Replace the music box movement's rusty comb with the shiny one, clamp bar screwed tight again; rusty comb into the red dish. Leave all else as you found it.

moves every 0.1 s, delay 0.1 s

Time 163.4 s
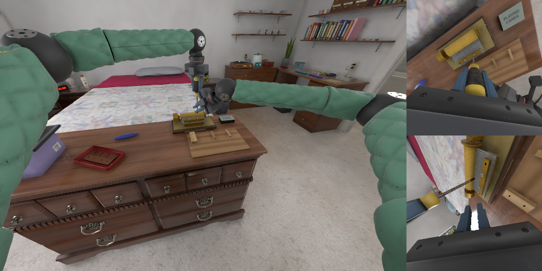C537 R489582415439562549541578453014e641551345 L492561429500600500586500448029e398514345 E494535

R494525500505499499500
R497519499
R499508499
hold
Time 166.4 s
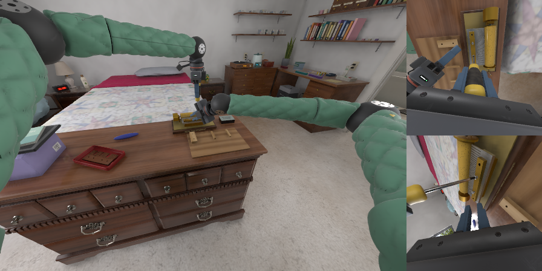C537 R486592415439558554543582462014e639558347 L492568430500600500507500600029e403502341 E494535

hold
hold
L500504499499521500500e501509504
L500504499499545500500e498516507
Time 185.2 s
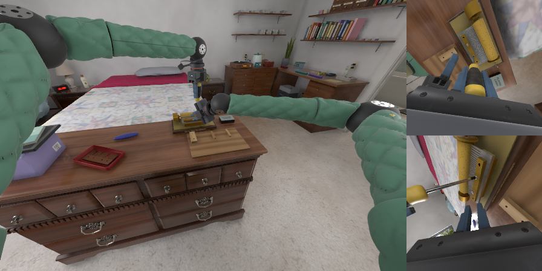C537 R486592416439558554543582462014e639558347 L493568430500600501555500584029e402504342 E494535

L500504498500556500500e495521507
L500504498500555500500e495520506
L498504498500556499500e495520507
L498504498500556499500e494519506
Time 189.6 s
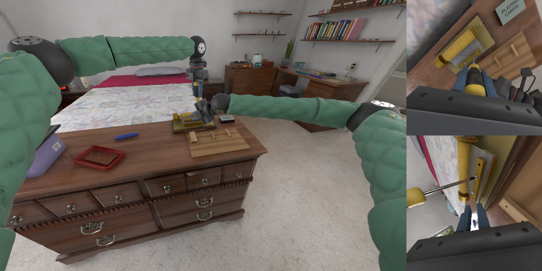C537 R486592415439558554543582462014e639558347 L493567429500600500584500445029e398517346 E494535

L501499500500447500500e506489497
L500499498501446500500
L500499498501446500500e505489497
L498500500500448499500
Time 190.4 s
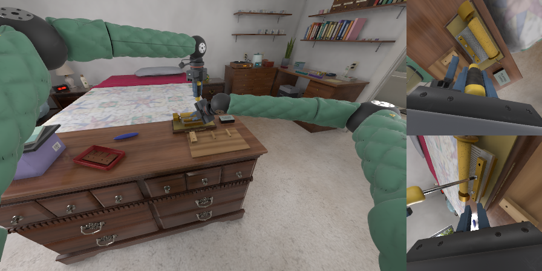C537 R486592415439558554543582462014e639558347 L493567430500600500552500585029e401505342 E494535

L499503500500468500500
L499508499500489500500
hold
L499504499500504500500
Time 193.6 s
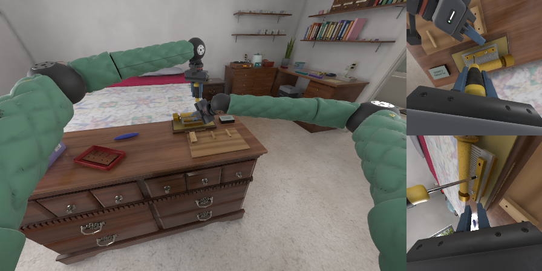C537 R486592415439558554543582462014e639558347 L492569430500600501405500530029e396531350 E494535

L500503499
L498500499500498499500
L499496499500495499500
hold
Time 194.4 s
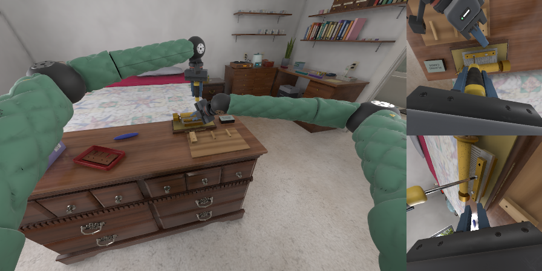C537 R486592415439558554543582462014e639558347 L492568429500600500400500503029e396530349 E494535

L499499498500448500500
L499499498500447500500e502494499
L500500498500446500500
L500500498500447500500e503493499
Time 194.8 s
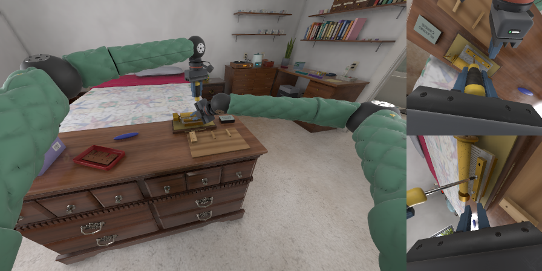C537 R486592415439558554543582462014e639558347 L492567429500600500427500431029e396526348 E494535

L500500498500446500500
L500499499500446500500e503491498
L500500499500447500500
L499499499500448499500e503493499
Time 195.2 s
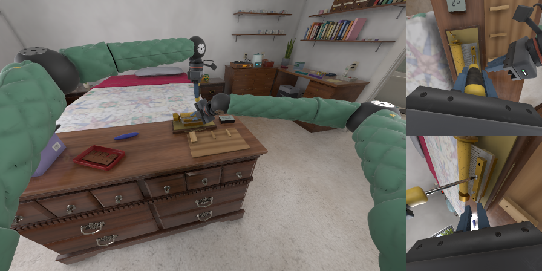C537 R486592415439558554543582462014e639558347 L492568429500600500499500400029e396522347 E494535

L499500498500446499500
L500499498500447500500e504491498
L500500499500446500500
L501499499500447500500e506490498
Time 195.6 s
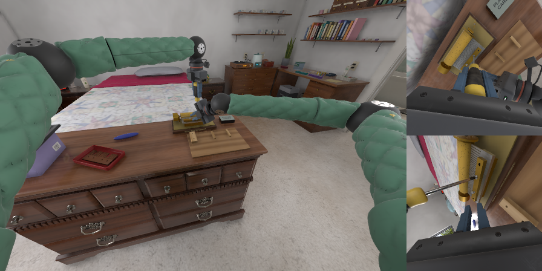C537 R486592415439558554543582462014e639558347 L492568429500600500571500429029e397518346 E494535

L500500500500446500500
L501499500500446500500e507489498
L500499500500446500500
L500499500500447500500e507488497
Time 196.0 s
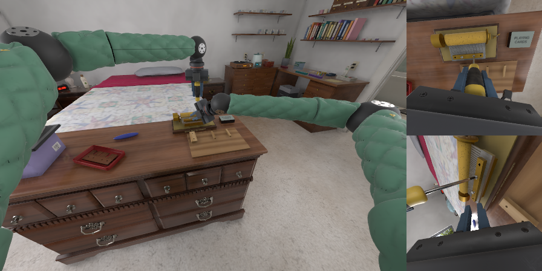C537 R486592415439558554543582462014e639558347 L493567429500600500600500503029e399513345 E494535

L498500500500447499500
L498499499500446499500e506488497
L499500500500446500500
L499499500500446500500e509487497
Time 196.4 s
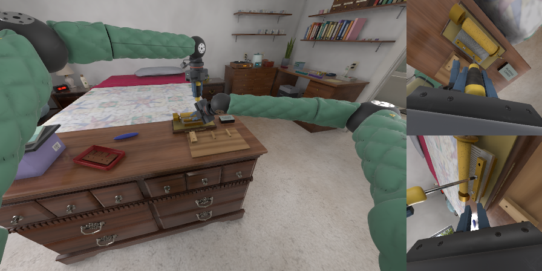C537 R486592415439558554543582462014e639558347 L493568429501600500568500574029e401507343 E494535

L499501499500450500500
L499504499500470500500
L499507499500490500500
L499506499
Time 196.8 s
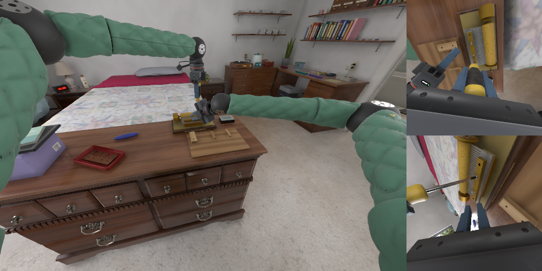C537 R486592415439558554543582462014e639558347 L493569430500600500517500599029e403502341 E494535

L499504498501503500500
L499505498501519500500e501508505
L499505499500537500500e499513506
L499505499500545500500e498517508
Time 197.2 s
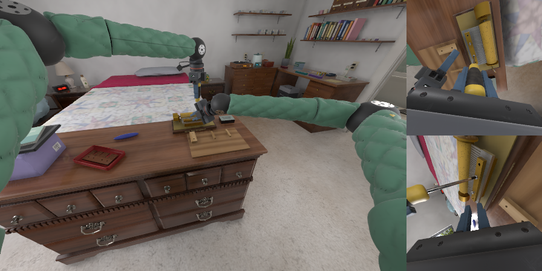C537 R486592416439558554543582462014e639558347 L493569430500600500535499594029e402503342 E494535

L499504499500546500500e497517507
L500504499500546500500e496518506
L499504498501547500500e496518507
L499504497501548500500e495518506
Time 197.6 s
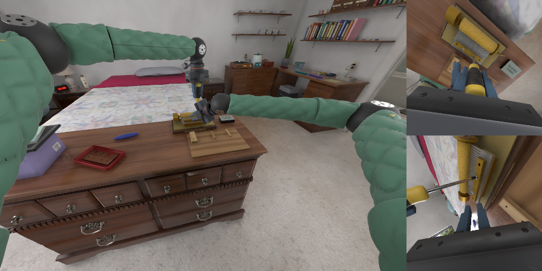C537 R486592415439558554543582462014e639558347 L493569429500600500586500551029e401508344 E494535

L498504499500547499500e496517506
L499504499500547500500e498516506
L499504499500543500500e498515505
L499504499500528500500
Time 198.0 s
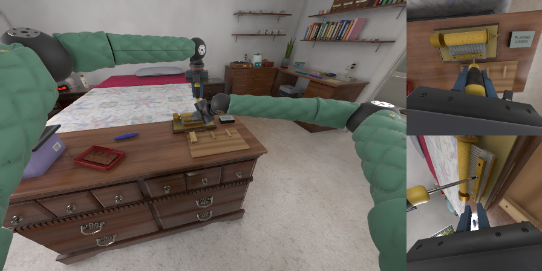C537 R486592415439558554543582462014e639558347 L493569429500600500599500485029e399513345 E494535

hold
hold
hold
L499504498501522500500
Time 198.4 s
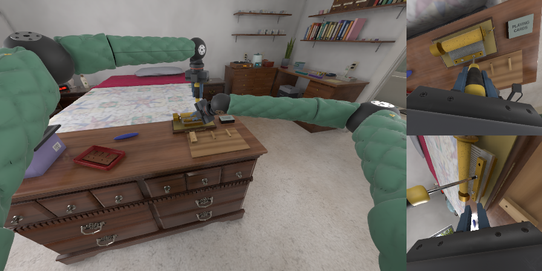C537 R486592415439558554543582462014e639558347 L493569429500600500595500469029e398515346 E494535

L498504498501540499500e497513504
L498504499500531499500
L500504500500512500500
hold
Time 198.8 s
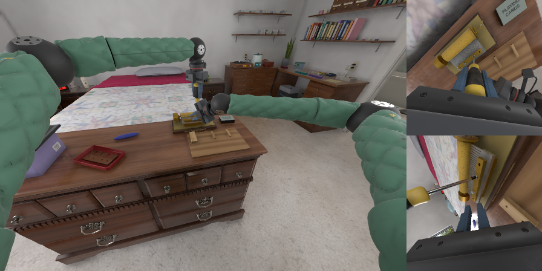C537 R486592416439558554543582462014e639558347 L492569429500600500578500437029e397517346 E494535

L500504499
L499504498501504499500
L498504500500517499500
L498504500500528499500
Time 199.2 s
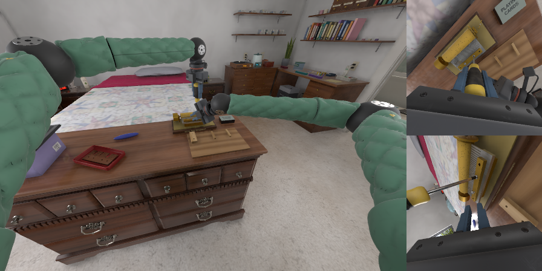C537 R486592416439558554543582462014e639558347 L492569429500600500574500433029e397517346 E494535

L500504500500522500500e501507502
L500504499
hold
L499504498501502499500
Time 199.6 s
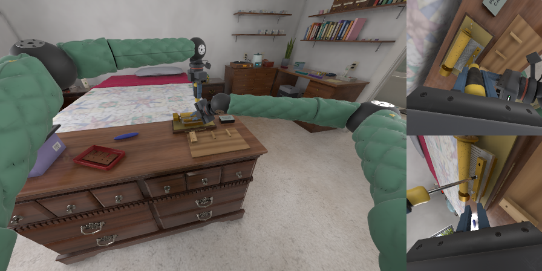C537 R486592416439558554543582462014e639558347 L492569429500600500557500418029e397518347 E494535

hold
hold
L500504499500497500500
L500504500500493500500
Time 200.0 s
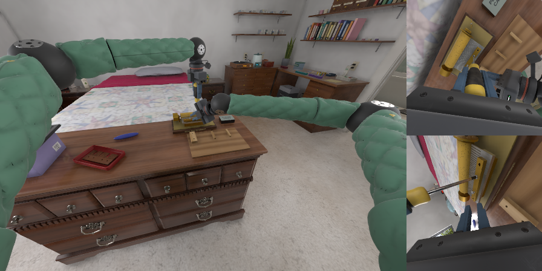C537 R486592416439558554543582462014e639558347 L492569429500600500557500418029e397518346 E494535

L499504499500495499500
L499504500500498499500
hold
hold
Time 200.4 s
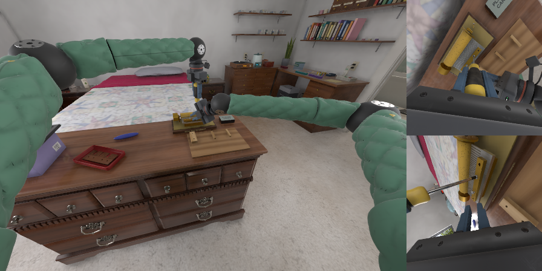C537 R486592416439558554543582462014e639558347 L492569429500600500563500422029e397518347 E494535

L498496499
L496489498
L485488495
L475494492e481497492
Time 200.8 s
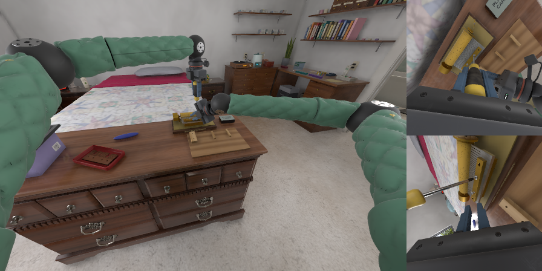C537 R486592415439558554543582462014e639558347 L491566429500600500562500422029e397518346 E494535

L472499492
L477499493500496500500
L488500496500478500500
L496500498500458500500e502492498
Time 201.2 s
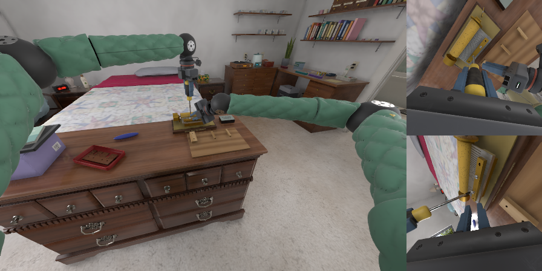C537 R486592415439558554543582462014e639558347 L481565426500600500567500426029e388517342 E494535

L500500498500449500500e507488499
L501499499500447500500
L501500500500445500500e507490499
L500500501500447500500
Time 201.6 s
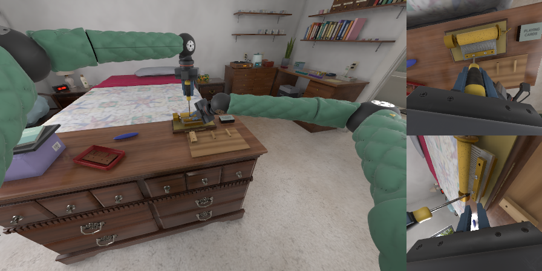C537 R486592415439558554543582462014e639558347 L481565426500600500600500492029e388512340 E494535

L500499500500446500500e508487498
L499500500500447500500
L499499500500446500500e507487497
L498500500500447499500
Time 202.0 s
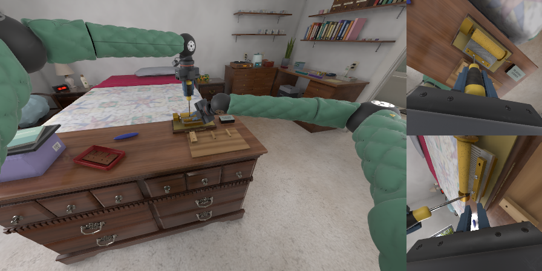C537 R486592415439558554543582462014e639558347 L481565427500600500574500567029e390506339 E494535

L499499500500447500500e508487496
L499500500500450500500
L500499498501468500500
hold
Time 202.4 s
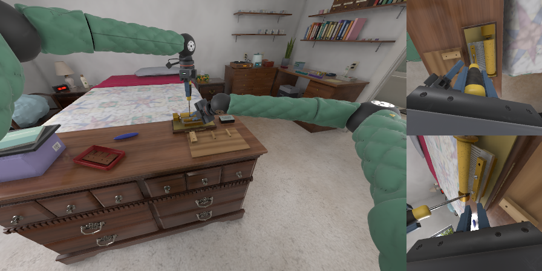C537 R486592415439558554543582462014e639558347 L481565427500600500509500600029e393500337 E494535

hold
L499500499500500500500
hold
L499501499
L499504499
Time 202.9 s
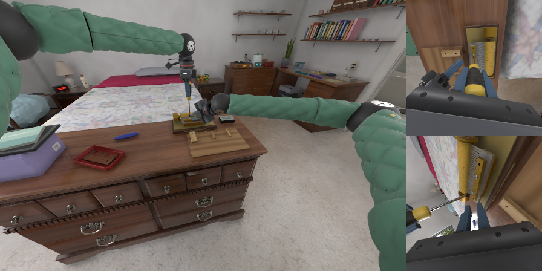C537 R486592415439558554543582462014e639558347 L481565427500600500505499600029e393499336 E494535

L500507499
L500508499e504504504
L499507499e503503503
L499505499
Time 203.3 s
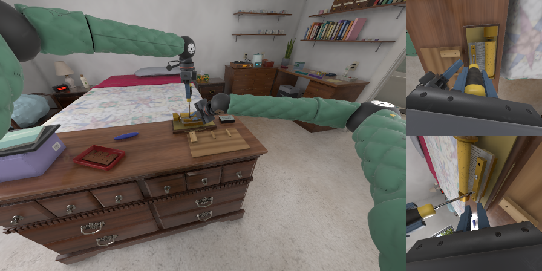C537 R486592415439558554543582462014e639558347 L481568427500600501505499600029e393500337 E494535

L499505499
hold
hold
L499505499500523500500
L499505498500546500500e495519508
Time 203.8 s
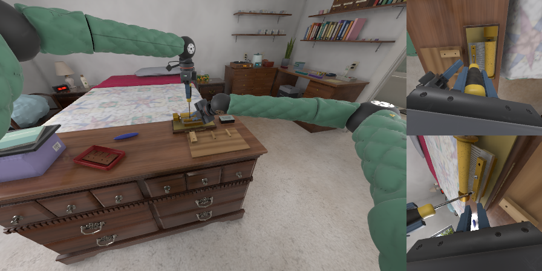C537 R486592416439558554543582462014e639558347 L481568427500600501505499600029e393500337 E494535

L499505498500555500500e495520508
L499505498500555500500e496520508
L499505499500555500500e497520508
L499505499500555500500e497519508
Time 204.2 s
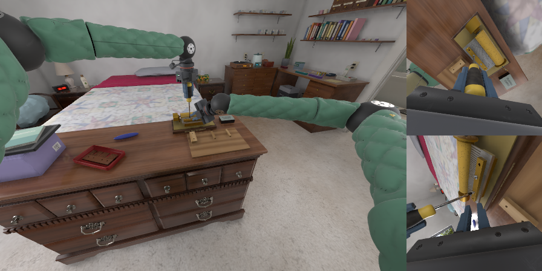C537 R486592416439558554543582462014e639558347 L481568427500600500572499570029e390506339 E494535

L499505499500555500500e497519507
L499505498501555500500e496518506
L499504498501555500500e496519506
L499504499500556500500e497517505
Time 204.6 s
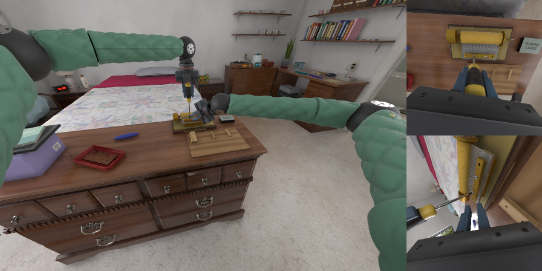C537 R486592416439558554543582462014e639558347 L481568426500600500600500495029e388512341 E494535

L499504499500556500500e498517505
L499504498501556500500e497515504
L498504499500556499500e498516505
L499504499500556500500e498517505
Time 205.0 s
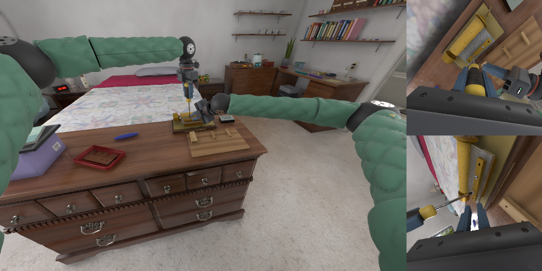C537 R486592415439558554543582462014e639558347 L481568426500600500564500423029e387517342 E494535

L499504500500556500500e499515504
L499504500500556500500e499515504
L498504500500557499500e499515504
L499504498501556500500e499514504
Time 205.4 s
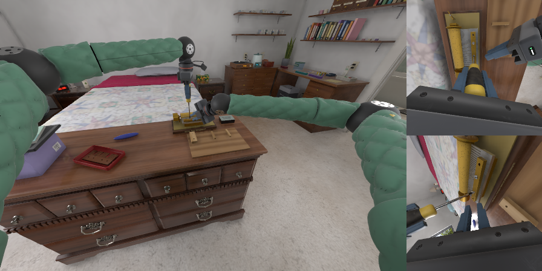C537 R486592415439558554543582462014e639558347 L480568426500600500487500401029e386523343 E494535

L500504499501555500500e500514504
L500504500500555500500e501513504
L500504500500556500500e501514504
L500504500500557500500e502513504
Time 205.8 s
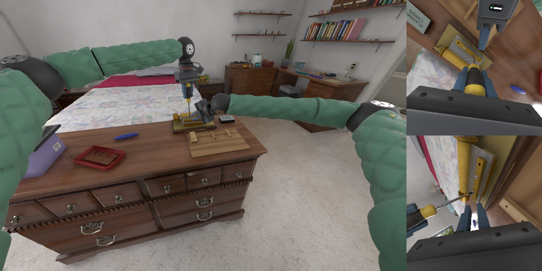C537 R486592415439558554543582462014e639558347 L480568427500600500418500443029e385527344 E494535

L500504499500557500500e502513504
L500504499500553500500e502512504
L500504499500532500500e502508503
hold
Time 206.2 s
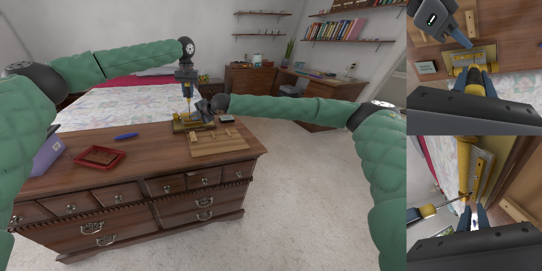C537 R486592415439558554543582462014e639558347 L480568427500600501402500521029e386530345 E494535

hold
hold
L499500500499498500500
L499496500499495500500
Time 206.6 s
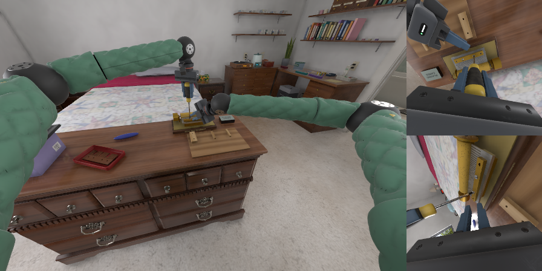C537 R486592415439558554543582462014e639558347 L480568427500600501405500530029e386531345 E494535

L500496499500496500500
L500497497501495500500
L499499497501478500500
L499499499500458500500e501495499
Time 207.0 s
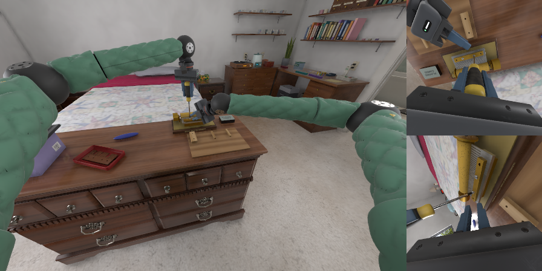C537 R486592415439558554543582462014e639558347 L480567427500600500403500524029e386530345 E494535

L500499498500449500500
L500499498500447500500e503491499
L499500498500446500500
L499499498500447500500e502494499
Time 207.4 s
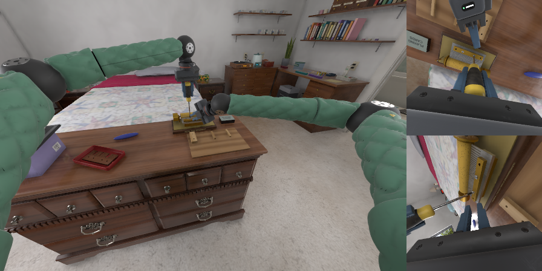C537 R486592415439558554543582462014e639558347 L480567426500600500411500455029e386527344 E494535

L500500498500448500500
L500499499500447500500e503493499
L500500498500447500500e503491498
L500500498500447500500
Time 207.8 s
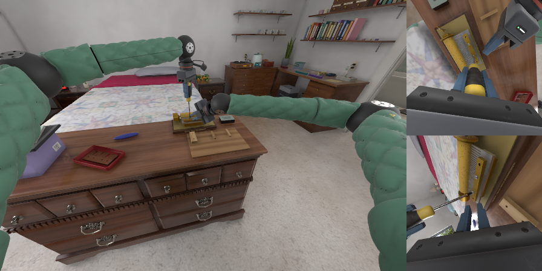C537 R486592415439558554543582462014e639558347 L480567426500600500470500405029e386523343 E494535

L501500499500447500500e504492499
L500500499500446499500
L500499499500447500500e504490498
L500500499500446500500
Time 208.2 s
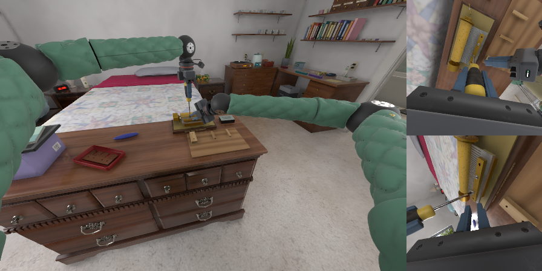C537 R486592415439558554543582462014e639558347 L481567426500600500548500412029e386519342 E494535

L501499499500447500500e505489498
L500500499500447500500
L500499500500447500500e506489498
L500500500500447500500
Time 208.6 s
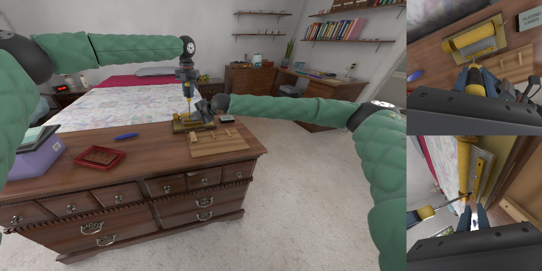C537 R486592415439558554543582462014e639558347 L481567426500600500597500474029e388514341 E494535

L499499500500447500500e506489497
L499499500500447500500
L499499500500448500500e506488497
L500500499501447500500
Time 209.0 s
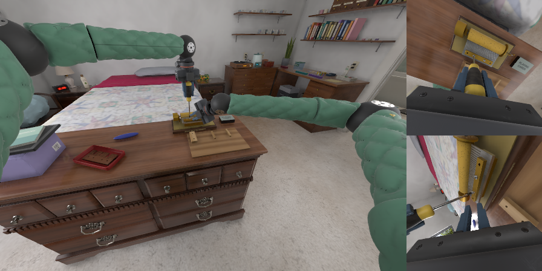C537 R486592415439558554543582462014e639558347 L481567427500600500586500551029e390508339 E494535

L500500498501447500500e508486497
L499501500500450500500
L498503500500468499500
L497507499
